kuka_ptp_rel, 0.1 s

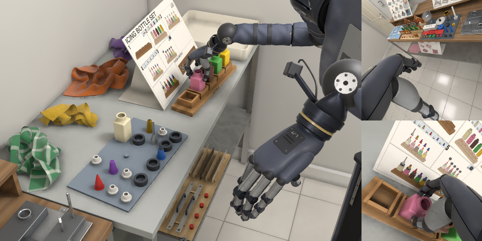R joints -46 24 51 105 31 -53 27, 180 -645 95, -1 0 -100, 55 -84 0, 39, tips 15 18 124, 24 72 126, 6 72 125, -10 43 56, -22 42 51. L joints 79 53 -58 124 63 -97 61, 498 201 437, 0 0 -100, -100 0 0, 96, tips 15 12 123, 21 -106 124, 4 -106 125, -13 -107 122, -28 -104 102. Torso joints 888. Camera 856 610 997, -34 -71 -62, -90 44 0

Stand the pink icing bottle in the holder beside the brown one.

R: PTP_REL {A1 -0.05, A2 0.00, A3 0.04, A4 0.04, A5 0.05, A6 -0.02, A7 -0.01}
R: GRIP(43.4)
R: SET_thumb({thumb_x 0.1, thumb_y -1.8, thumb_z 0.2})
R: SET_index({index_x 0.1, index_y 1.8, index_z 0.1})
R: SET_middle({middle_x 0.0, middle_y 1.8, middle_z 0.2})
